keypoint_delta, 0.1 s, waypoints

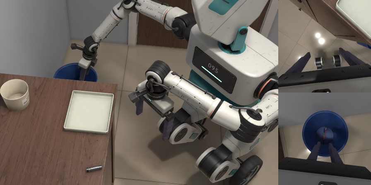R -224 1613 1475, -21 98 7, 39 1 92, 38. L 95 1155 839, 0 100 0, -65 0 76, 128. Camera 1928, 3 76 65, 100 -4 0

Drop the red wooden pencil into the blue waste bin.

R500494500488499473511500528 L500500500
